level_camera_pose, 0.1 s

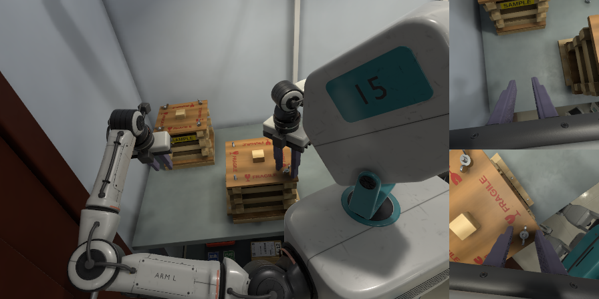R 103 625 592, 1 100 0, 72 0 -70, 44. L -275 576 614, -1 92 39, 100 -1 3, 31. Base. Camera 846, -9 66 75, 99 14 0
R526656398501600500572500430044 L431644403499592539600499503031 B500500500

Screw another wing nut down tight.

hold
